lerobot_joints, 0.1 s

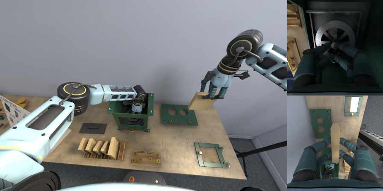R joints 86 61 -72 108 -88 104 47, 452 -267 433, 0 0 -100, -100 0 0, 14, tips 19 -14 131, 19 16 130, -19 15 130, -19 -14 130. L joints 77 10 -114 64 -93 68 57, 500 79 138, -4 12 -99, 100 0 -4, 10, tips 18 13 130, 19 -14 131, -19 -6 130, -19 3 131. Torso joints 853. Base. Camera 133 3 788, 64 4 -77, 6 -100 0
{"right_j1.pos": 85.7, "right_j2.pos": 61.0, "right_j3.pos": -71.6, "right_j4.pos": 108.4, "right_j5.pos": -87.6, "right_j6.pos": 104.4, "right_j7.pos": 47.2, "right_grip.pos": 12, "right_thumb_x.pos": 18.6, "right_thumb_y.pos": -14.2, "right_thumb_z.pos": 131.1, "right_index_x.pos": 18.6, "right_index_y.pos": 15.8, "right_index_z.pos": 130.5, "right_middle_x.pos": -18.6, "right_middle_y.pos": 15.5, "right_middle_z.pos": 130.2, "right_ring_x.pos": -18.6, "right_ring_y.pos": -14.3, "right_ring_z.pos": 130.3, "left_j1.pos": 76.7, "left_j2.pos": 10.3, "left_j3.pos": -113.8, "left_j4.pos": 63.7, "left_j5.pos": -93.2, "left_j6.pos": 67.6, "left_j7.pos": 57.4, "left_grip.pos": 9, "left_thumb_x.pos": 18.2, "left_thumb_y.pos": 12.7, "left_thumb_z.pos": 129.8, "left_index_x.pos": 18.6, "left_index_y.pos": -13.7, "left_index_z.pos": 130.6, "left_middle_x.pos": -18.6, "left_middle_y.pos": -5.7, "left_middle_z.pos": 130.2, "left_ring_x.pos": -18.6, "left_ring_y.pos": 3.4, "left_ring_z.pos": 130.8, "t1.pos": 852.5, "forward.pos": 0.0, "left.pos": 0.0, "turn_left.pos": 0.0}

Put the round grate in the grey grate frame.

{"right_j1.pos": 85.7, "right_j2.pos": 61.1, "right_j3.pos": -71.6, "right_j4.pos": 108.5, "right_j5.pos": -87.5, "right_j6.pos": 104.4, "right_j7.pos": 47.2, "right_grip.pos": 0, "right_thumb_x.pos": 18.7, "right_thumb_y.pos": 0.9, "right_thumb_z.pos": 124.7, "right_index_x.pos": 18.6, "right_index_y.pos": -11.2, "right_index_z.pos": 116.5, "right_middle_x.pos": -18.6, "right_middle_y.pos": -11.5, "right_middle_z.pos": 115.7, "right_ring_x.pos": -18.6, "right_ring_y.pos": 13.2, "right_ring_z.pos": 114.8, "left_j1.pos": 74.6, "left_j2.pos": 8.9, "left_j3.pos": -114.4, "left_j4.pos": 60.9, "left_j5.pos": -94.0, "left_j6.pos": 66.1, "left_j7.pos": 56.9, "left_grip.pos": 0, "left_thumb_x.pos": 18.3, "left_thumb_y.pos": -12.4, "left_thumb_z.pos": 115.8, "left_index_x.pos": 17.6, "left_index_y.pos": 27.2, "left_index_z.pos": 98.7, "left_middle_x.pos": -18.6, "left_middle_y.pos": 31.1, "left_middle_z.pos": 99.4, "left_ring_x.pos": -18.6, "left_ring_y.pos": -34.5, "left_ring_z.pos": 96.9, "t1.pos": 852.7, "forward.pos": 0.0, "left.pos": -0.1, "turn_left.pos": 0.0}
